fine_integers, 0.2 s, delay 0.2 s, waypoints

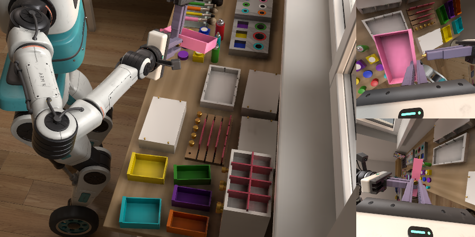R 423 -86 217, 45 79 -42, -21 -37 -91, 15. L 422 -33 197, -21 -37 -91, -45 -79 42, 9. Base. Camera 356 -1119 1090, 5 65 -76, 100 -7 0
42323,-8605,21706,-19564,5215,-3316,1453,42219,-3330,19738,26250,-7001,-1510,869,0,0,0

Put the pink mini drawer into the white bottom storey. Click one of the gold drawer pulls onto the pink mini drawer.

42128,-8731,21890,-19604,5151,-3428,0,41978,-3380,19910,26272,-7016,-1441,0,-8586,407,-900
